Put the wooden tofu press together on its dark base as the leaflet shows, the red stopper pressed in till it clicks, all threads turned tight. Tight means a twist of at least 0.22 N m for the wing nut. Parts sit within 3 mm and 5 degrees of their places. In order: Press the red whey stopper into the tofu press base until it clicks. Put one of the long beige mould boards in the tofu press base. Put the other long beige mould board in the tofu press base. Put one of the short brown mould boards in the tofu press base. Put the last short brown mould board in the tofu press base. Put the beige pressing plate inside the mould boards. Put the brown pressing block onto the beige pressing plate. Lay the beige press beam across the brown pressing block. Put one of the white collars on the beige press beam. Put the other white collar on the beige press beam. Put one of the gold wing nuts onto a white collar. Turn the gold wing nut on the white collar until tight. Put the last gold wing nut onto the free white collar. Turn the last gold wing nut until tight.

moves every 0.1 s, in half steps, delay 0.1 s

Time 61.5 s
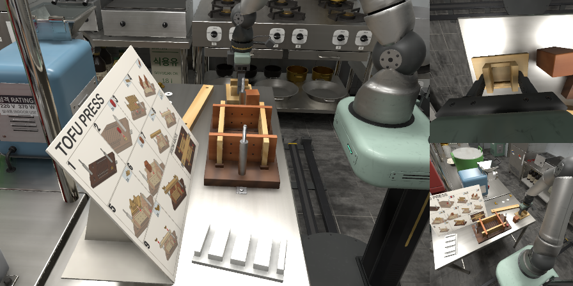C533 R523626524500600500500500400067e571495497

R510448501
R532430498
R552424497500502500500
R562420498
R563422492
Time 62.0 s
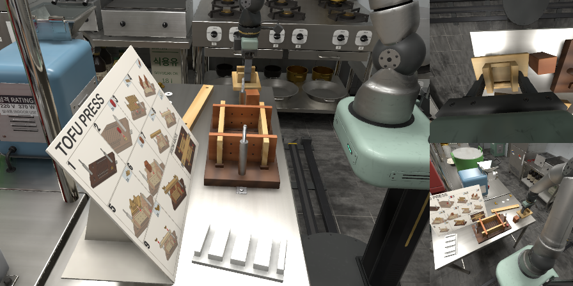C533 R531610524500600500499500400067e586485487

R556434466500502498500
R542448438
R521470415500502500500
R505488400
R499498397
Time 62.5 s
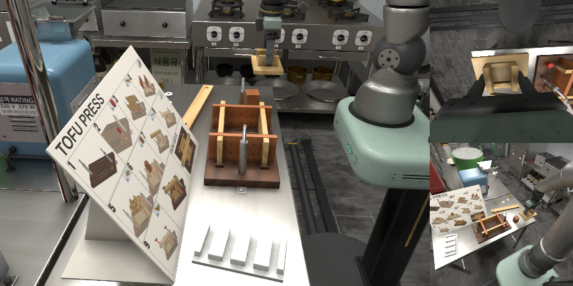C533 R542596508500600501498500400067e602479469

R496500396
R496500396498502498500
R494500396
R494500396
R496500396
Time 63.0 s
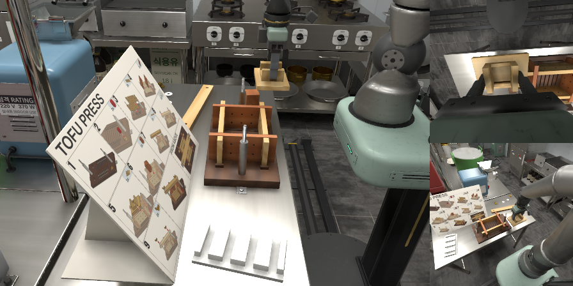C533 R541596479501600500497500400067e607478461

R494500396500502500500
R486502397
R467506405
R447510416498502500500
R429514435
